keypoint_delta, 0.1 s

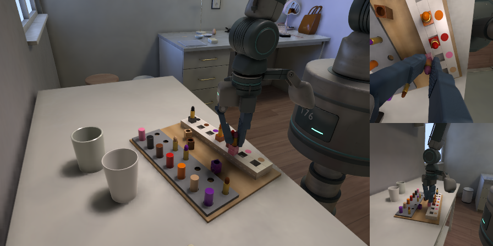R 143 340 516, 1 100 0, 100 -1 1, 12. Base. Camera 419, 1 50 87, 100 -3 0

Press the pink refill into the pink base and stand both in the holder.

R523501504513500499490500497 B500500500
